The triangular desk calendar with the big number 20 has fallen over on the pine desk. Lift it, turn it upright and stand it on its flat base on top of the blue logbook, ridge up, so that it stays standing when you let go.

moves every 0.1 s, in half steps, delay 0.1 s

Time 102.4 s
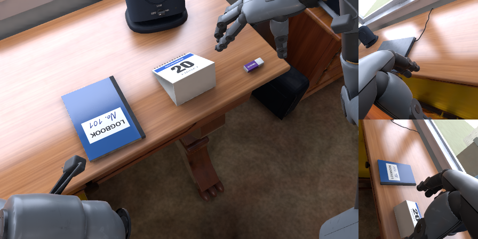C561 R538619358500600501402500522096t517487622i529606624m506607625r482607621e603646345 L441637278501600500598500478096t517513622i529394623m506393625r482393621e482620188

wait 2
Rr501490501
Rr504458495
Rr505436468
Rr504446448
Rr501474452
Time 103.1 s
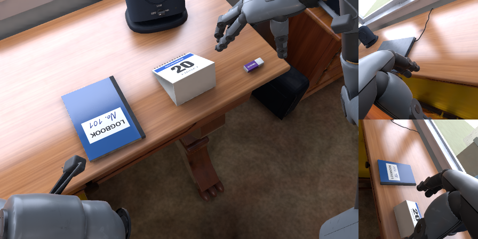C561 R538619358500600501402500522096t517487622i529606624m506607625r486566616e603646345 L441637278501600500598500478096t517513622i529394623m506393625r482393621e482620188

hold
Rr500500492
Rr500500497
R502504501503494499500t500506502i499494501m500494500r500500499e513496498
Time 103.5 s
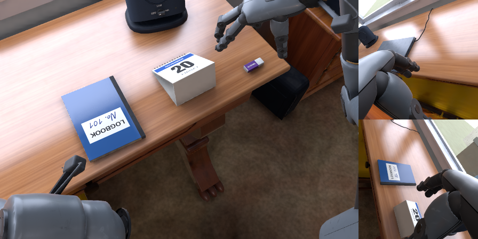C561 R538619358500600501402500522096t517487622i529606624m506607625r487540568e603646345 L441637278501600500598500478096t517513622i529394623m506393625r482393621e482620188

R504510505506484497500t500511502i499489501m500488500e531488496
R506516505507474495500t500512502i499489501m500488500e546478494
R510520507510468494500t500511500i499488500m500488500e556470491
R511524510512460495500t500510500i499488500m500488500e562466489
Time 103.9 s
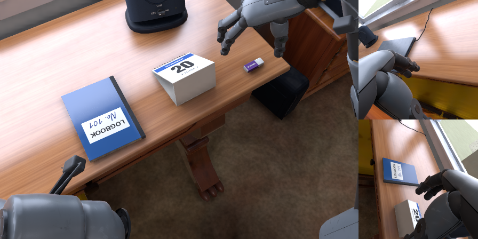C561 R538621359502600504401502511083t517497624i528596625m506597625r487540567e609643344 L441637278501600500598499478096t517513622i529394623m506393625r482393621e482620188

R513528514513452496500t500509500i499489500m500488500e560462488
R516530517516448495500t500511500i499489500m500488500e560456488
R516532522516446495500t500511500i499488500m500488500e547464488
R516532522517444498500t500509500i499489500m500488500e527478491
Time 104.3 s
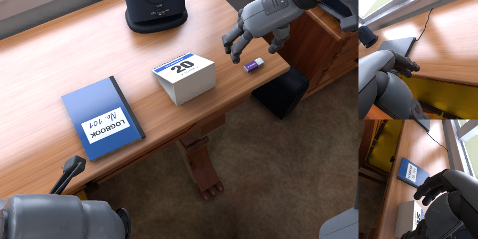C561 R541627362503599516403507478058t517508624i527582625m506583625r487540567e622635342 L441637278501600500598499478096t517513622i529394623m506393625r482393621e482621188

R515532523515442501500t500509500i499495500m500495500e524478492
R514530525515442501500t500500499e518482496
R513528527515442501500t500507499i500494499m500496499r500500499
R513530527516442504500t500501500i500498500m500498500r500501500
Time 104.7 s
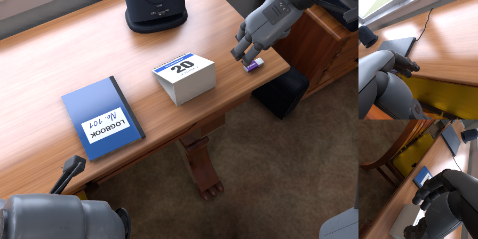C561 R544633368495596527420512441039t517518624i526573625m506574625r487540567e628630341 L441637278501600500598500478096t517513622i529394623m506393625r482393621e482620188

R513530527514442507500t500504500m500498500r500501500e509488500
R512528529514444507500t500505500i500498500m500497500e514478503
R511528531513444509500t501514497i500494498m500493498r500500497e506486505
R509528530514442512500t500502500i500499500m500499500r500499500e499492506
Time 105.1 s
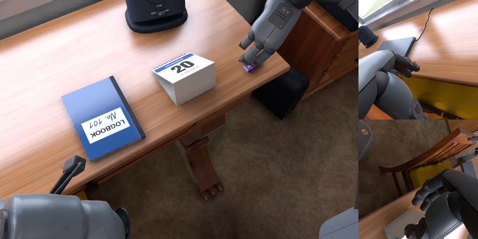C561 R546640374478592531451518415033t517521624i526570625m506571624r487541567e629628341 L441637278501600500598499478096t517513622i529394623m506393625r482393621e482620188

R507528531513442514500t500497500i500503500m500503500e504478509
R507526531512444515500e502478513
R505526530511444517500
R502526530513444518500e494486515
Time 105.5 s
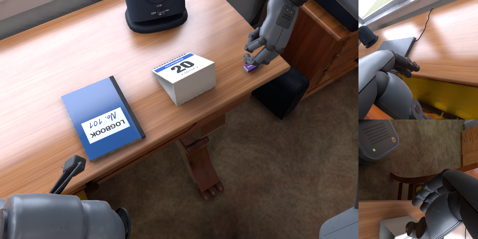C561 R547645380457587526489523403031t517523623i526570624m506570624r487540567e629625343 L441637278501600500598500478096t517513622i529394623m506393625r482393621e482620188

R499524533512446520500e496478516
R500526531511446522500e491482518
R496526529512446524500e489478521
R493526530514448525500e487484520
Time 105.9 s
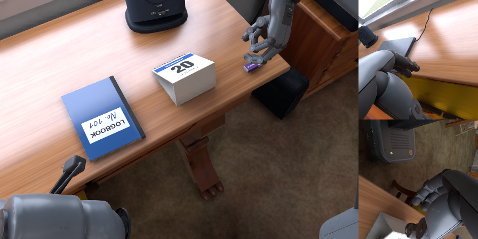C561 R547651386437577510524532408033t517522623i526571624m506571624r487540567e628622346 L441637278501600500598500478096t517513622i529394623m506393625r482393621e482620188

R489524530513450527500e480492521
R486524531515450528500e478484525
R483526532517450529500e475486526
R480526530516450531500e473486526
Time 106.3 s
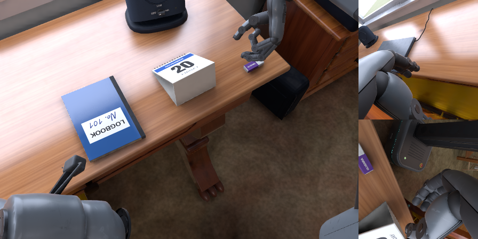C561 R544656392423563489549547426033t517522623i526571624m506571624r487540567e624618351 L441637278501600500598500478096t517513622i529394623m506393625r482393621e482620188

R475526530516452531500e468488526
R473528531518452530500
R471530530522452532500
R470530527520456531500
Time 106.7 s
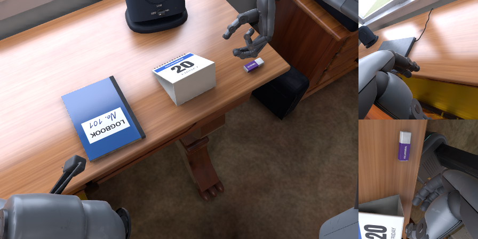C561 R539661398419548466558566453033t517522623i526571624m506571624r487540567e616616357 L441637278500600500598500478096t517513622i529394623m506393625r482393621e482620188

R471528526520460526500
R475526523520466522500
R478522520518472518500
R482518518515476515500
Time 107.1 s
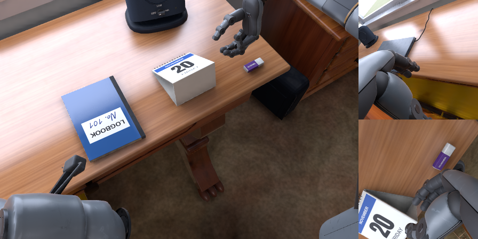C561 R533667403423538448553582481033t517522623i526571624m506571624r487540567e607619361 L441637278501600500598500478096t517513622i529394623m506393625r482393621e482620188

R485516515511480513500
R491512509507488508500
hold
hold
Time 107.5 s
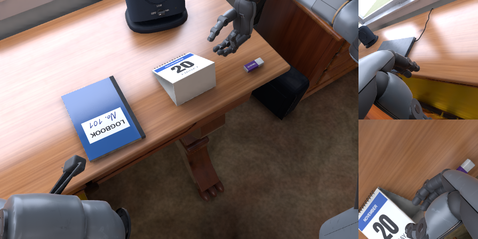C561 R530671406428535440547588495033t517522623i526571624m506571624r487540567e602621362 L441637278501600500598500478096t517513622i529394623m506393625r482393621e482620188

hold
hold
R495512497
R489526494
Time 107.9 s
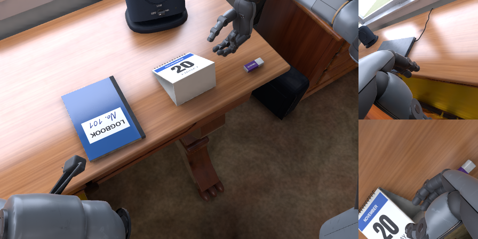C561 R530671406428535440547588496033t517522623i526571624m506571624r487540567e602621362 L441637278501600500598500478096t517513622i529394623m506393625r482393621e482620188

R483534489
R478534486
R472526481
R468514479503500499500t500502500i500499500m500498500
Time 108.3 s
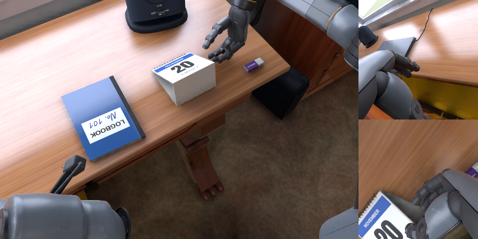C561 R526677404428535440547588495033t517522623i526571624m506571624r487540567e600624362 L441637278501600500598500478096t517513622i529394623m506393625r482393621e482620188

R470506480t500504500i500496500m500496500
R473500482
R478498486t500504500i500496500m500496500
R483500489i500497500m500497500
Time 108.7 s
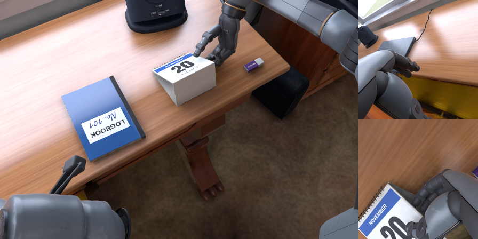C561 R520679400428536440548588496027t517525623i525568624m506568624r487540567e599626361 L441637278501600500598500478096t517513622i529394623m506393625r482393621e482620188

R490500493t500499500i500501500m500500501
Rt500506499i500497499m500497499r500500499
Rt500499500i500501500m500501500r500501500
Rt500505499i500498500m500497499r500500499
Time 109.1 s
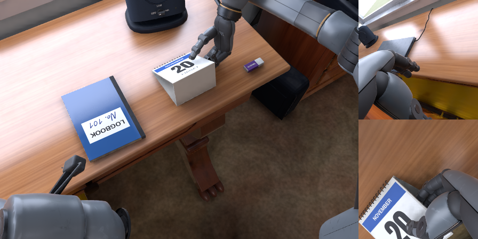C561 R517679398428536440548588496023t517527623i525566624m506566625r487540567e598626361 L441637278501600500598500478096t517513622i529394623m506393625r482393621e482620188

Rt500499501i500501501m500499501r500500501
Rt500502501i500497501m500496501
Rt500502501i500496501m500496501
Rt500504500i499495500m500495500
Rt500505500i499493500m500494500
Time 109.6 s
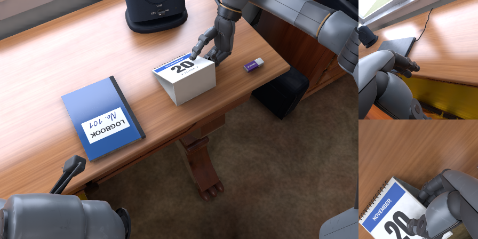C561 R518679398428536440547588496017t517530624i525564625m506562625r487540567e598626361 L441637278501600500598500478096t517513622i529394623m506393625r482393621e482620188

Rt500504500i499493500m500494500
Rt500504500i499494500m500494500
Rt500504500i499493499m500494499
Rt499504500i500498499
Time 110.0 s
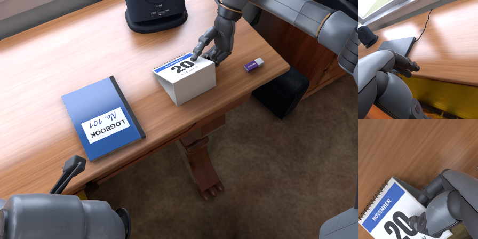C561 R518679398428536440548588496005t517535624i524557626m506555625r487540567e598626361 L441637278501600500598500478096t517513622i529394623m506393625r482393621e482620188

Rt500506498i500495498m500497498r500500499
Rt501514495i499492497m500496497r500500497
R500498500499500502500t502519492i499488495m500493495
R500494500500502509500t502518493m500493497r500500497
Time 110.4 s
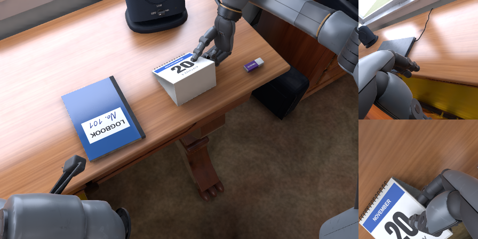C561 R518679398428536440547588496000t517537623i524556625m506551624r487540566e598626361 L441637278501600500598500478096t517513622i529394623m506393625r482393621e482620188

R501490498500502518500i499487495m500493497r500500497
R501486498499504524500r500500497
R501480498500504527500r500500497
R501476498500504530500
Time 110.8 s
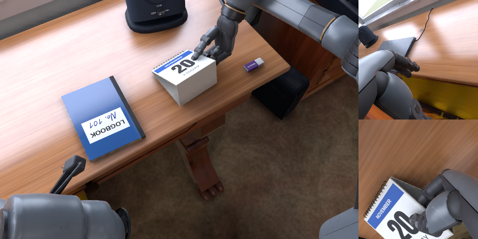C561 R517677398424527441537593495000t517538623i524554625m506551623r487540562e601628359 L441637278501600500598499478096t517513622i529394623m506393625r482393621e482620188

R501472498500504531500i499489496r500500497
R501468498499504533500
R501464498499504533500e514530473
R501464498500506531500t503518493i499491497r500501498
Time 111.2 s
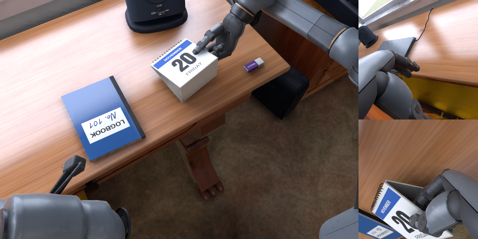C561 R518671398418509444515599494000t516537623i524552624m506551623r487540559e606633355 L441637278501600500598499478096t517513622i529394623m506393625r482393621e482620188

R500468500500504527500
R500478500498502517500
Rt503519493r500502499
hold
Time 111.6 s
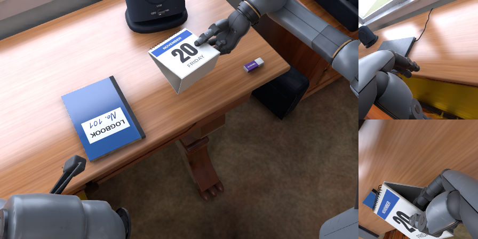C561 R518664398416494446497600493000t516537623i524552625m506551623r487541557e608637351 L441637278501600500598500478096t517513622i529394623m506393625r482393621e482620188

hold
R481492485512500502500
R461486471525500504500
R450480461532500508500
